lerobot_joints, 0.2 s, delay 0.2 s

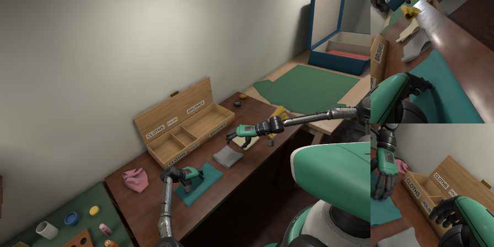R joints 120 78 -127 121 65 -17 24, 518 -200 944, 32 22 -92, 75 54 38, 60, tips 15 10 124, 21 84 125, 4 84 125, -13 85 122, -27 87 109. L joints 76 30 -79 67 106 -61 -61, 562 63 814, -1 -1 -100, -4 100 -1, 96, tips 15 11 123, 21 -103 125, 4 -108 125, -13 -106 122, -28 -103 103. Torso joints 236. Base. Camera 97 329 1692, 65 -40 -65, -62 -77 -15
{"right_j1.pos": 120.2, "right_j2.pos": 78.0, "right_j3.pos": -126.7, "right_j4.pos": 121.3, "right_j5.pos": 64.5, "right_j6.pos": -16.9, "right_j7.pos": 24.1, "right_grip.pos": 62, "right_thumb_x.pos": 14.8, "right_thumb_y.pos": 9.7, "right_thumb_z.pos": 124.3, "right_index_x.pos": 21.4, "right_index_y.pos": 84.3, "right_index_z.pos": 125.1, "right_middle_x.pos": 3.9, "right_middle_y.pos": 84.4, "right_middle_z.pos": 125.3, "right_ring_x.pos": -12.6, "right_ring_y.pos": 84.8, "right_ring_z.pos": 122.0, "right_little_x.pos": -27.5, "right_little_y.pos": 87.1, "right_little_z.pos": 109.3, "left_j1.pos": 75.8, "left_j2.pos": 29.9, "left_j3.pos": -79.0, "left_j4.pos": 67.5, "left_j5.pos": 105.5, "left_j6.pos": -61.4, "left_j7.pos": -61.2, "left_grip.pos": 100, "left_thumb_x.pos": 14.7, "left_thumb_y.pos": 11.2, "left_thumb_z.pos": 123.3, "left_index_x.pos": 20.7, "left_index_y.pos": -103.3, "left_index_z.pos": 125.0, "left_middle_x.pos": 3.7, "left_middle_y.pos": -107.7, "left_middle_z.pos": 124.8, "left_ring_x.pos": -12.8, "left_ring_y.pos": -106.0, "left_ring_z.pos": 121.8, "left_little_x.pos": -27.5, "left_little_y.pos": -102.7, "left_little_z.pos": 103.2, "t1.pos": 236.2, "forward.pos": 0.0, "left.pos": 0.0, "turn_left.pos": 0.0}

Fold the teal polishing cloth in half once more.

{"right_j1.pos": 120.3, "right_j2.pos": 77.9, "right_j3.pos": -126.7, "right_j4.pos": 121.2, "right_j5.pos": 64.5, "right_j6.pos": -16.9, "right_j7.pos": 24.1, "right_grip.pos": 62, "right_thumb_x.pos": 14.9, "right_thumb_y.pos": 9.4, "right_thumb_z.pos": 124.3, "right_index_x.pos": 21.4, "right_index_y.pos": 84.5, "right_index_z.pos": 125.1, "right_middle_x.pos": 4.0, "right_middle_y.pos": 84.6, "right_middle_z.pos": 125.3, "right_ring_x.pos": -12.6, "right_ring_y.pos": 85.0, "right_ring_z.pos": 122.0, "right_little_x.pos": -27.3, "right_little_y.pos": 87.0, "right_little_z.pos": 109.3, "left_j1.pos": 74.5, "left_j2.pos": 39.2, "left_j3.pos": -80.2, "left_j4.pos": 79.0, "left_j5.pos": 100.0, "left_j6.pos": -53.7, "left_j7.pos": -46.2, "left_grip.pos": 100, "left_thumb_x.pos": 15.8, "left_thumb_y.pos": 11.8, "left_thumb_z.pos": 123.4, "left_index_x.pos": 20.8, "left_index_y.pos": -104.5, "left_index_z.pos": 124.3, "left_middle_x.pos": 3.7, "left_middle_y.pos": -101.9, "left_middle_z.pos": 125.8, "left_ring_x.pos": -12.7, "left_ring_y.pos": -106.2, "left_ring_z.pos": 121.7, "left_little_x.pos": -27.7, "left_little_y.pos": -103.8, "left_little_z.pos": 102.5, "t1.pos": 236.0, "forward.pos": 0.0, "left.pos": 0.1, "turn_left.pos": 0.0}
